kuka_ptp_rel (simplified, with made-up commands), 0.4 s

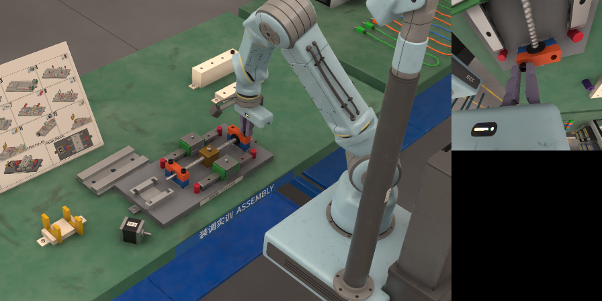R joints -43 31 -49 131 32 41 45, 431 27 82, 0 1 -100, 100 -7 0, 10. Torso joints 526. Base. Camera -554 1141 1217, 53 -56 -63, -70 -71 4

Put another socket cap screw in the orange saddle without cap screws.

PTP_REL {A1 -5.88, A2 4.83, A3 -9.48, A4 0.12, A5 5.84, A6 5.98, A7 25.24}
GRIP(20.4)
